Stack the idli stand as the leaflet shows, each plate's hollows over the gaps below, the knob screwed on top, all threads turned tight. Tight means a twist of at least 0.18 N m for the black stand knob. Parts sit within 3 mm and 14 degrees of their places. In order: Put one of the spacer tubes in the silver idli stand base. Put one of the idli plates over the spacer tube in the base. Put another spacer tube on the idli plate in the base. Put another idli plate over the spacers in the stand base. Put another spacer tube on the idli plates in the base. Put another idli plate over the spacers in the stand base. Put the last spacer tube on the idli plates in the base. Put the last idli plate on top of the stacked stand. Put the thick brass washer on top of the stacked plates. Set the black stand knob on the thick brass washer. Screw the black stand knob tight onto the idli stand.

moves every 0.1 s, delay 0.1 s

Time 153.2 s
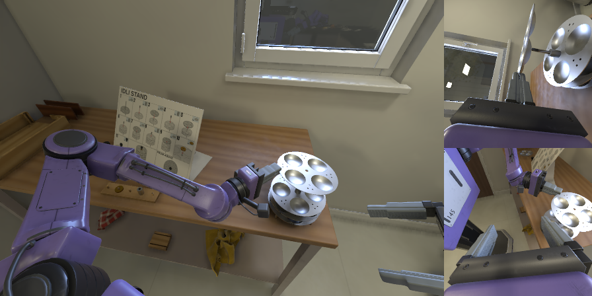C542 R566581284424556532531488594094e629566186 L541601342582505557496600497001e418572326 E527541

L500505499
hold
hold
hold
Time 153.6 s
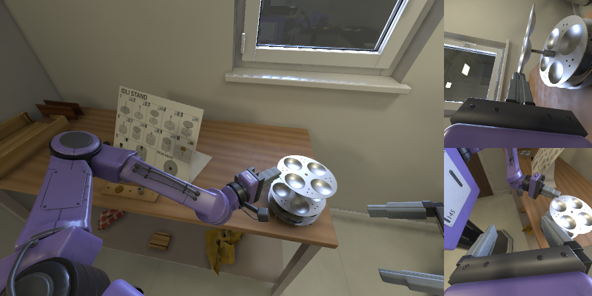C542 R566581284424556532531488594094e629566186 L542604341582505557496600497001e419573326 E527541

L498501498500498500500
L497502497500496500500
L497503496
L498503498
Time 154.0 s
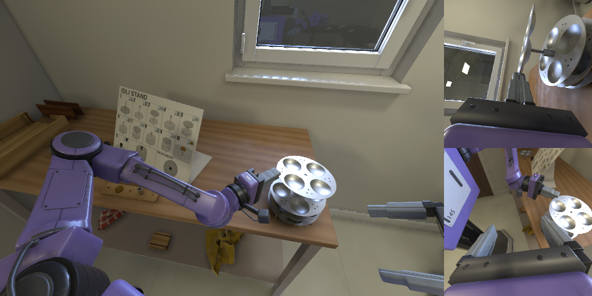C542 R566581284424556532531488594094e629566186 L541604341581505559496600497001e419573326 E527541

L499506499
L500509500
L501512500
L501513501
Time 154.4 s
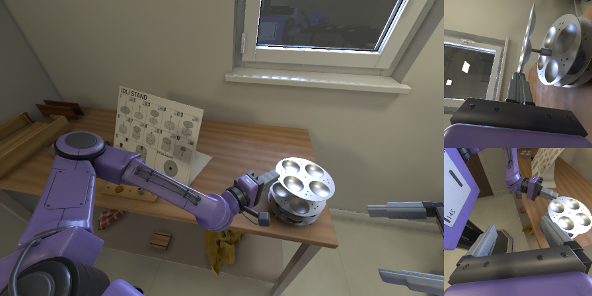C542 R566581284424556532531488594094e629566186 L541606341580506559495600497001e420574327 E527541

L501511500
L499508500500500499500
L498505499
L498503499
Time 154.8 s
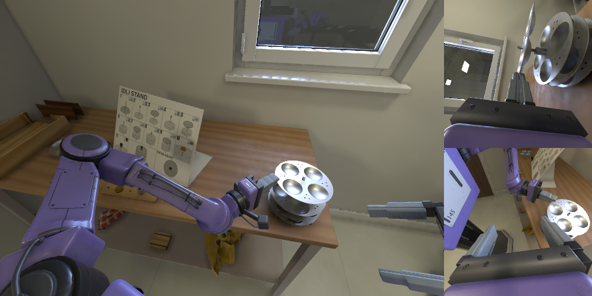C542 R566581284424556532531488594094e629566186 L541610341580505559496600497001e421576327 E527541

L499503499
L500503499
hold
L500502500
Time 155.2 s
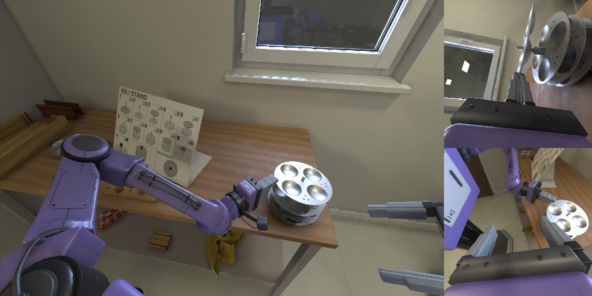C542 R566581284424556532531488594094e629566186 L541611340580505560496600497001e421577327 E527541

hold
hold
hold
L500507500
L500515500
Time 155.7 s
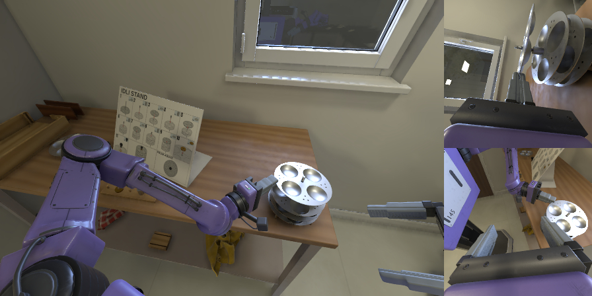C542 R566581284424556532531488594094e629566186 L541612340580505560496600497001e421577327 E527541

L500518499
L499517499500500500515
L499513500
L498510499
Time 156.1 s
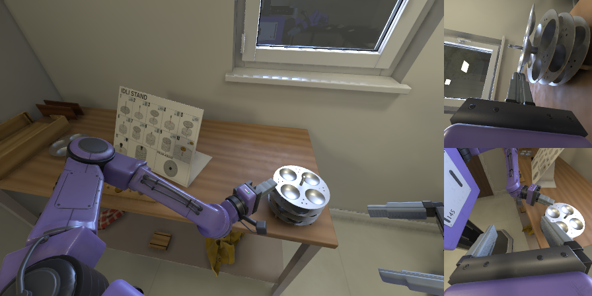C542 R566581284424556532531488594094e629566186 L541616340580505560496600497005e423579328 E527541

L491505493
L482503488
L478500492499500500500
L477498502497499500500e473501487
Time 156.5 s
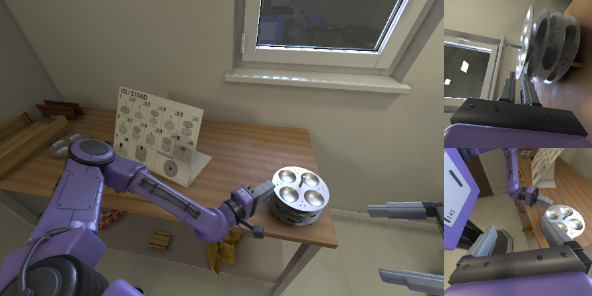C542 R566581284424556532531488594094e628566186 L538619339580505559496600497016e421580327 E527541

L477499518492496500500
L475502530485494500513
L472504537480492501500
L468505538478491501500
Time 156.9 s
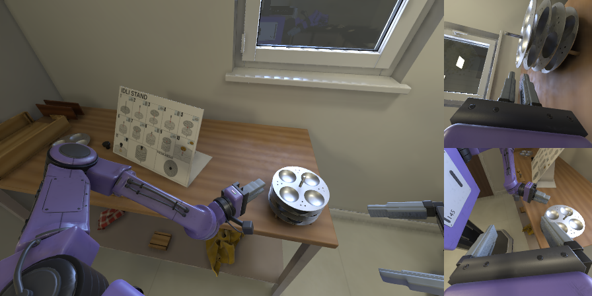C542 R566581284424556532531488594094e629566186 L531619342578510561496599489026e412579323 E527541

L465505535477491502500
L462505532476490502500
L459505527476490502500
L457505522476490502500
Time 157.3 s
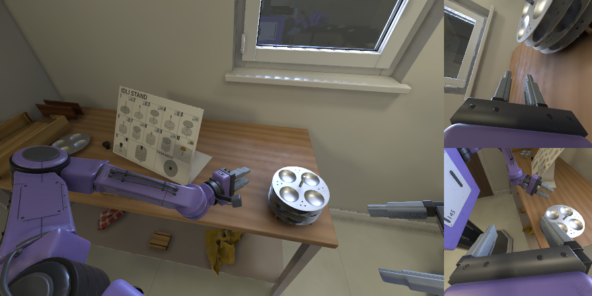C542 R566581284424556532531488594094e629566186 L520620354572527564496594465029e402576316 E527541

L455505517476490502500
L453504513476490502500
L451503508476490502500
L450503503476490502500
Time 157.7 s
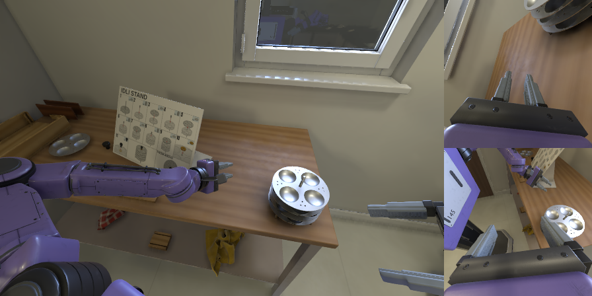C542 R566581284424556532531488594094e629566186 L506622360564545562500581441029e392576305 E527541

L448503498475490501500
L445503494476489501500
L442503490476489500500
L439502487476489500500e483519452
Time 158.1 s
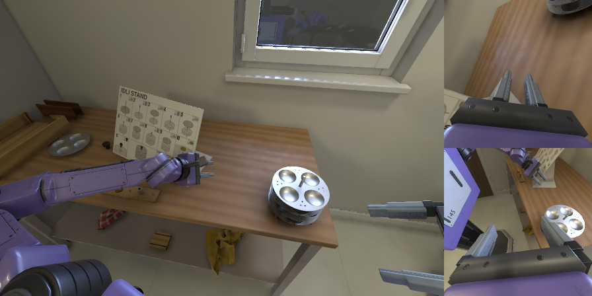C542 R566581284424556532531488594094e629566186 L489623361556562555507563423029e384582292 E527541

L435502484476488499500
L431503482476488498500
L429504481477488497500
L427506481477488497500
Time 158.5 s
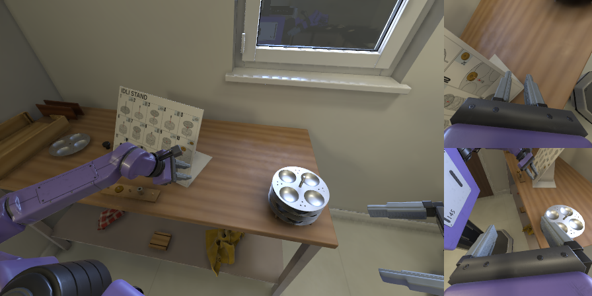C542 R566581284424556532531488594094e629566186 L469623357551574545519541411029e379589276 E527541

L427508483477488497500
L428511486477488497500
L436514492478489497500
L445517497480491498500
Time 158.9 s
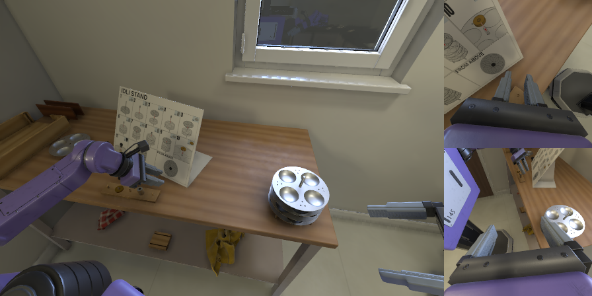C542 R566581284424556532531488594094e629566186 L446626351549581532532518407029e378592261 E527541

L460520501486494499500
L472521504
L485516503
hold
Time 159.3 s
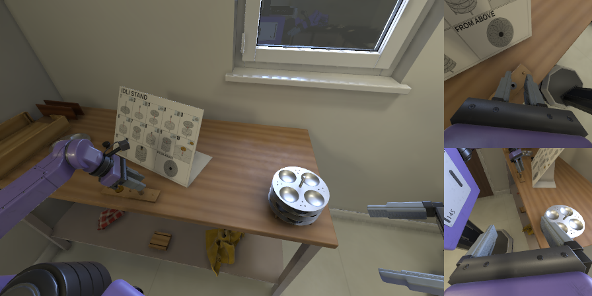C542 R566581284424556532531488594094e629566186 L431631351549584522539501408029e378591259 E527541

hold
L499501500
hold
hold
L499507501
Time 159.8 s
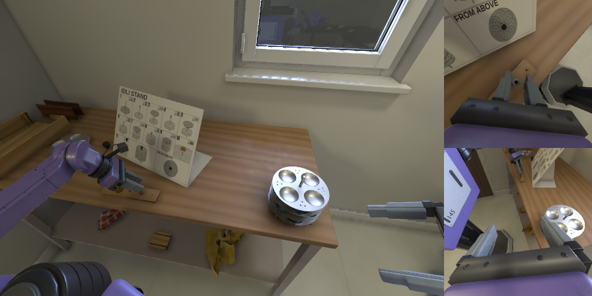C542 R566581284424556532531488594094e629566186 L429634351549585521540500408029e378591259 E527541

L499515501
L500520501
L500520500
L500516500
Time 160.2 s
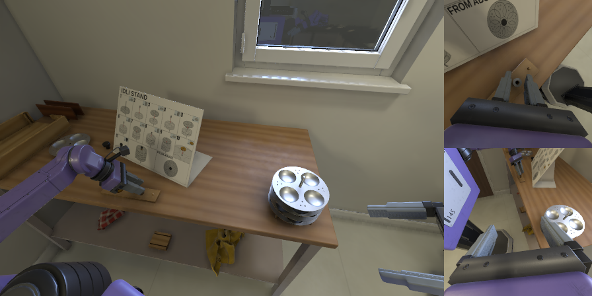C542 R566581284424556532531488594094e629566186 L429638351549585521540500408029e378592259 E527541

L500512500
hold
hold
hold
